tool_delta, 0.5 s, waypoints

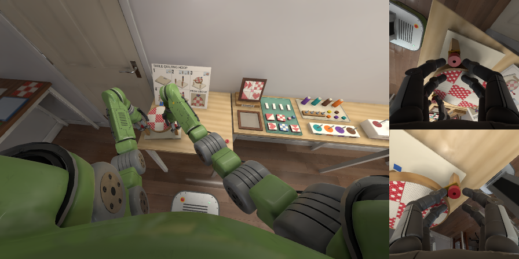R -134 671 423, -9 99 -6, 57 1 -82, 28, tips 19 -21 146, 18 24 146, -18 23 146, -18 -23 147. L -302 669 435, 22 97 9, -35 -1 94, 31, tips 18 23 147, 18 -24 147, -18 -23 147, -18 23 146. Base. Camera 1663, 0 86 51, 100 0 0

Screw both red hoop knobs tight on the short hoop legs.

R497500502500500502492t499503501i500497500m500495500r500505500 L503499501501500502477t500497500i500504500m500507500r500492500 B500500500
